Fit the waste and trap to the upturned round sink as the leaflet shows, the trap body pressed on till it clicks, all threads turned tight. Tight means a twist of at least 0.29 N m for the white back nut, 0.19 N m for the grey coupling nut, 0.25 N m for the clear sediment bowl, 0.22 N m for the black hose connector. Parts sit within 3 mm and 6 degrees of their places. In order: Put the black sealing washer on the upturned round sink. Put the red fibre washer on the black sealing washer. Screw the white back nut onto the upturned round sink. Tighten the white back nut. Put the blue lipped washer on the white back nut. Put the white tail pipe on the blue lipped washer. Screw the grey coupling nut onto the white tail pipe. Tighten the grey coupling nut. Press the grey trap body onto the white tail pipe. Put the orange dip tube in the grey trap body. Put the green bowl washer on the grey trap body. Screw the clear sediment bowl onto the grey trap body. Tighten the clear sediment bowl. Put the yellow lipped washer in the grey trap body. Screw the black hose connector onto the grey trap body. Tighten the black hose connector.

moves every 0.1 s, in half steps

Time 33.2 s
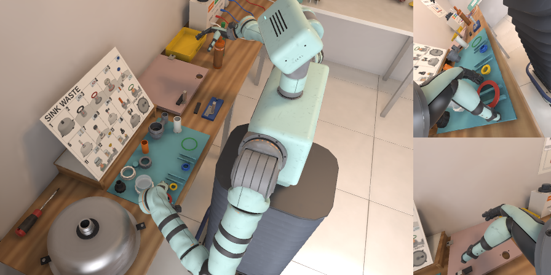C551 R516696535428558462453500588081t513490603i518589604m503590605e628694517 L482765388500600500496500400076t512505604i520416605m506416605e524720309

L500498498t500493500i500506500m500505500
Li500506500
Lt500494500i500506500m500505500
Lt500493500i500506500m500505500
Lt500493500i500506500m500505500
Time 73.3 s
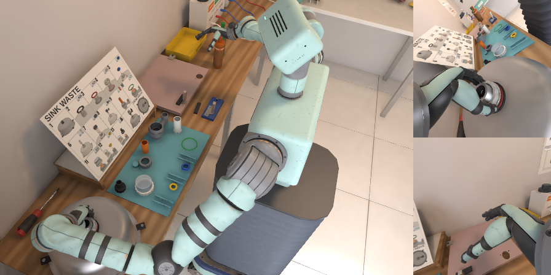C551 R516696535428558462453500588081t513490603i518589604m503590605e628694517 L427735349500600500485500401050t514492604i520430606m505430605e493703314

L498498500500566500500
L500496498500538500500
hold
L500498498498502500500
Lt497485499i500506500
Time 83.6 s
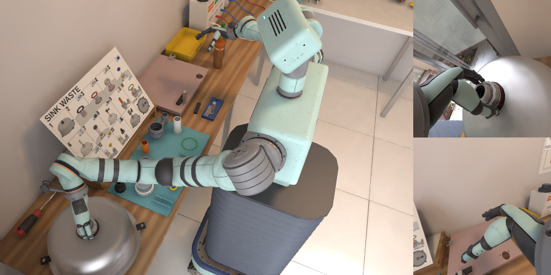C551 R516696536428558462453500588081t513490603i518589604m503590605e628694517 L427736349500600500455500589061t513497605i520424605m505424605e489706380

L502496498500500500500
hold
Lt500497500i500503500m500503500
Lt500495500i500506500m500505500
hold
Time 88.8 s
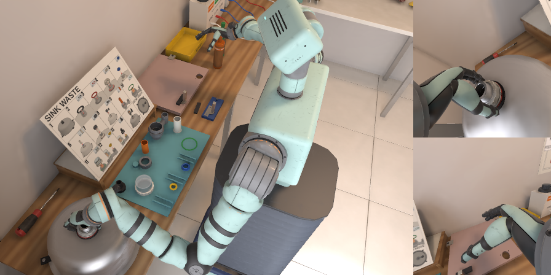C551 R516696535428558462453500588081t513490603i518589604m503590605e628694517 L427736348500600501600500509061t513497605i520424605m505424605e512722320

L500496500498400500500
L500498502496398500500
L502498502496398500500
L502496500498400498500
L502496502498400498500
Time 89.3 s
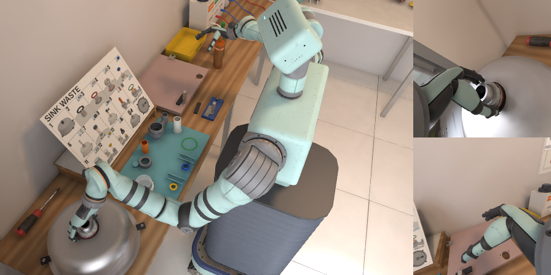C551 R516696536428558462453500588081t513490603i518589604m503590605e628694517 L427736348499600502549498587061t513497605i520424605m505424605e506726352

L502498502496398498500e456458610
L502498502496400498500
L502496502498402498500
L502498502498416498500
L502498504498436498500
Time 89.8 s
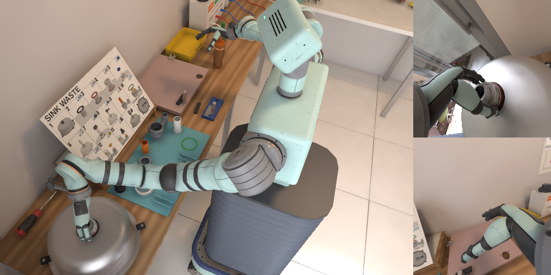C551 R516696536428558462453500588081t513490603i518589604m503590605e628694517 L427737348499600501464499593061t513498605i520424605m505424605e492711377

L502496502498464498500
hold
hold
hold
Lt500499500i500502500m500503500
L500498500t500496500i500504500m500505500
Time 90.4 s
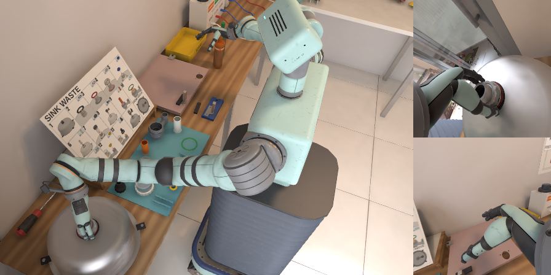C551 R516696536428558462453500588081t513490603i518589604m503590605e628694517 L427736349500600500455500589060t513497605i520425605m505424605e489706380

Li500504500
Li500505500m500505500
Lt500497500i500505500m500502500
Lt500497500i500501500m501500500
Lt500501500m500501500
Lt500494500i499504500m500504499
Lt500486499i499508500m500509499
Lt501479497i499511499m500511498
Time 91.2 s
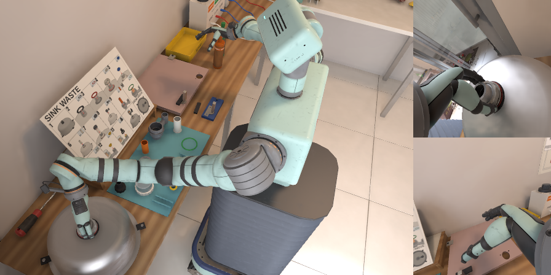C551 R516696536428558462453500588081t513490603i518589604m503590605e628693517 L427736349500600500455500589050t513492605i520430606m505429605e489706380

L500498498500504500500
L500498498500522500500t501479497i499512499m500512498
L500496498500546500500
L500496496500572500500
L500498496502592500500e554570427
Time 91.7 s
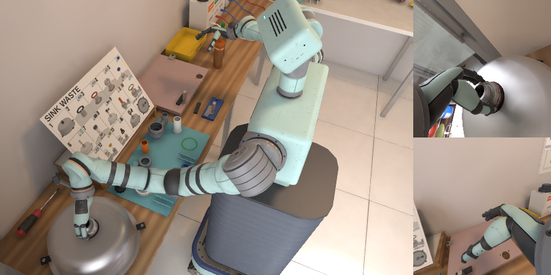C551 R516696536428558462453500588081t513490603i518589604m503590605e628693517 L427736349500600500496500600049t513492605i520431606m505430605e495714375

L502498498502600500500
L502498498502600500500e547552394
L500498498502600500500
L500498498502602500500
L500498498502602500500e529504373
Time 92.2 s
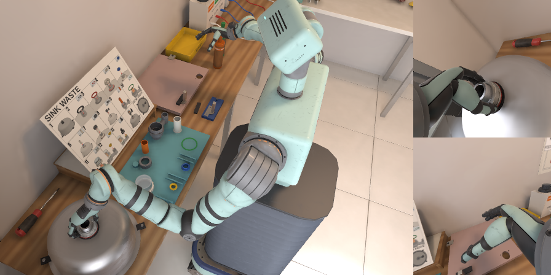C551 R516696535428558462453500588081t513490603i518589604m503590605e628693517 L427736349500600499580500560049t513492605i520431606m505430605e508727347

L500498498502602500500
L502498496502600500500
L502498496502600498500
L500498498502602498500
L500498496504600498500
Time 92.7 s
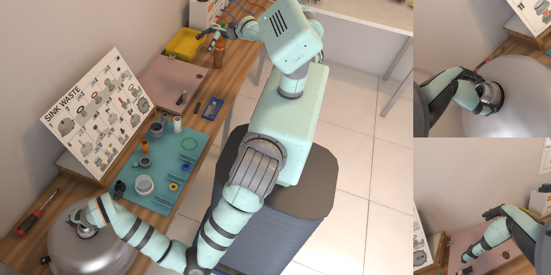C551 R516696535428558462453500588081t513490603i518589604m503590605e628694517 L427736349500600498594499467049t513492605i520431606m505430605e512720317

L500498496504600498500e480462455
L500498496502598498500
L500498496502592498500e458466492
L500498496502584498500
L500498498500570500500
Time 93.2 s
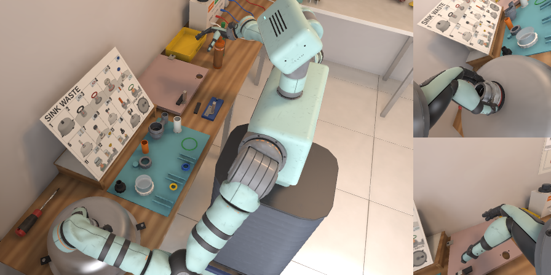C551 R516696535428558462453500588081t513490603i518589604m503590605e628694517 L427737349500600500536500407049t517492605i520431606m504431605e503710310

L500498498500558500500
L500496496500546498500t494478497m501509499
L500496496500534500500t491479496m501509498
L502498496500520500500t488479496m501510498
L500498498
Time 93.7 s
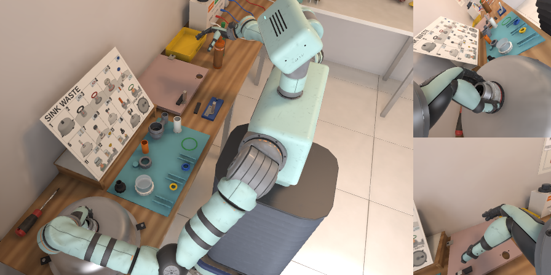C551 R516696536428558462453500588081t513490603i518589604m503590605e628694517 L427736349500600501506501400047t521491605i520431606m503431605e496705312

Lt486481497m502511498
Lt485480496
L498498498498504500500t484480496i500511498
L498498498498516500500
L498498498500526500500
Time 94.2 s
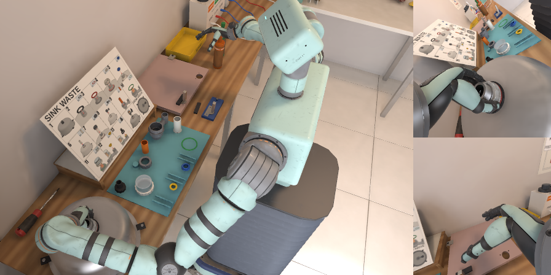C551 R516696535428558462453500588081t513490603i518589604m503590605e628694517 L427736349500600500499500400047t521491605i521431605m503431605e494704313

L498498498500528500500
L498498498500524500500
L500496498498514500500t489479496i500510499m502510498
L502496498498506500500
hold
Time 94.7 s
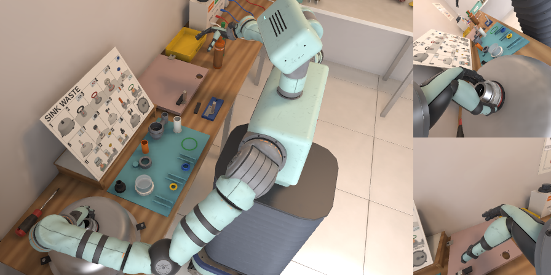C551 R516696535428558462453500588081t513490603i518589604m503590605e628694517 L427736349500600500487500401049t514492604i521430605m504431605e491702314

hold
Lt497485498i499508500m501508499
Lt502496500i499503500m500503500
Lt504501500i500499500m499499500
Lt504502500i500499500m499499500
Lt503502500i500498500m500498500
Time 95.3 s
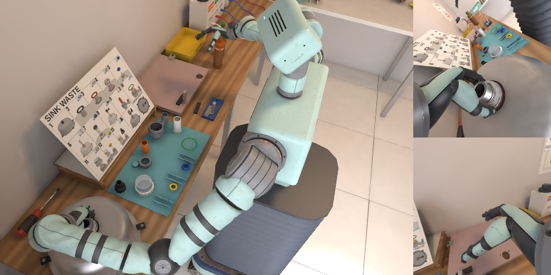C551 R516696535428558462453500588081t513490603i518589604m503590605e628694517 L427736349500600500486500401052t509493604i521428605m504429605e491702314

Lt502503500i500498500m500498500
Lt501506500i500495500m500494500
Lt502507500i499493500m501492500
Li499495500m501494500
Lt502502501
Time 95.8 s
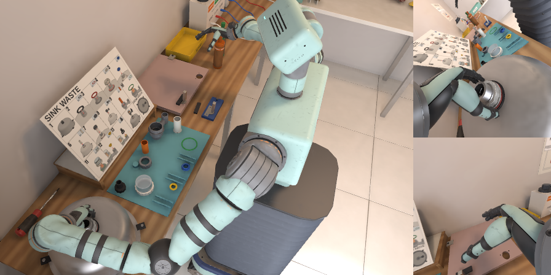C551 R516696535428558462453500588081t513490603i518589604m503590605e628694517 L427736349500600500485500401066t512500604i520422605m505421605e491702314

hold
hold
L502494500
L502480500
L502462498
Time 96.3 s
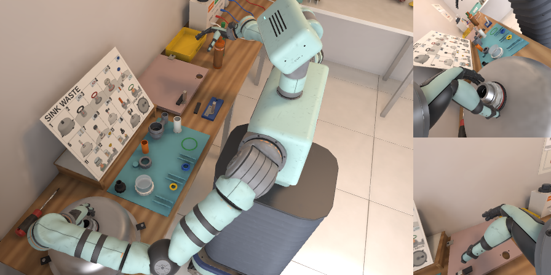C551 R516696535428558462453500588081t513490603i518589604m503590605e628694517 L427734349500600500485500401066t513500605i520422605m505421605e491701314

L502448498e492482492
L502444498
L502464500
L502486500
hold
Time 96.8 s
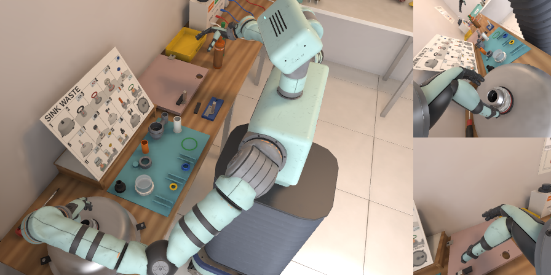C551 R516696535428558462453500588081t513490603i518589604m503590605e628694517 L427725349500600500485500401066t513500605i520422605m505421605e489697311

hold
L521488519501490510500i500503500m500503500
L544482540503482520500t500494500i500505500m500505500
L559492551505478522500t500492500i500505500
L565508557509474522500t500497500i500505500m500505500e576574504
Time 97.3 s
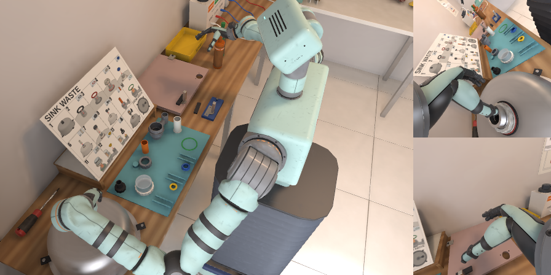C551 R516696535428558462453500588081t513490603i518589604m503590605e628693517 L436724358486599501500501400056t513495605i520426605m505425605e499704308

L567518562513474523500t500498499m500504500e583584522
L567522563515474521500t500498500e588580535
L567526565517472515500i500501500m500502500e594574545
L571526568520472509500t500497500i500503500m500503500e597568555
L573526570520472503500t500488499i499507500m500507499e595558563
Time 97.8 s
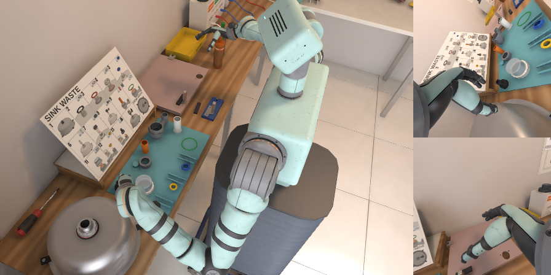C551 R516696535428558462453500588081t513490603i518589604m503590605e628694517 L454731377470595509525517405049t513492605i520430605m505430605e524726318

L573526570518472497500t500499500i500502500m500501500e595546569
L573526570518474493500i500498500m500498500
L571526570518474491500e590518549
L571526570517472487500t500503500e577506524
L571526570515472485500e565500515
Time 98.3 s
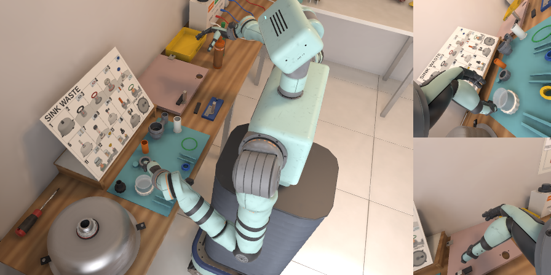C551 R516696536428558462453500588081t513490603i518589604m503590605e628693517 L474739397475595517552528419049t513491605i520430605m505430605e549733333

L567524568509472482500e547500520
L563524565503474478500e529502528
L561524563497476476500e514504537
L559522561493474476500e506506544
L557522561487474477500e497506550
